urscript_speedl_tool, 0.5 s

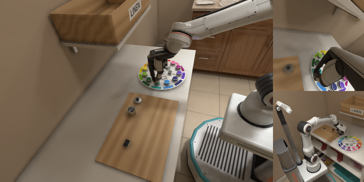R 39 550 605, -8 98 -17, -43 12 90, 5, tips 21 47 176, 22 82 178, 10 65 89, -14 61 80, -31 59 72. Camera 1438, -8 72 69, 99 11 0

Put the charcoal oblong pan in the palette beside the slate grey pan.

speedl(in_tool([-0.144, 0.089, -0.005, 0.02, 0.09, 0.46]), a=5)
rq_move(255)
set_thumb([0.000, 0.000, 0.000])
set_index([0.000, 0.000, 0.000])
set_middle([0.000, 0.000, 0.000])
set_ring([0.000, 0.000, 0.000])
set_little([0.000, 0.000, 0.000])
